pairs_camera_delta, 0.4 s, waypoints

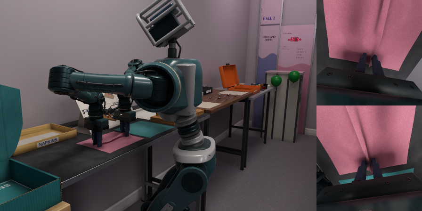R -170 145 1402, -1 98 19, -83 -11 54, 17. L -277 174 1246, 0 98 20, 83 11 -55, 18. Base. Camera 1263, 0 -98 -19

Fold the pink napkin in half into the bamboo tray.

R: position x=-1 y=+3 z=+2 grip=-5 | L: position x=-1 y=+3 z=+1 grip=-6 | base forward=+0 left=+0 turn_left=+0.0
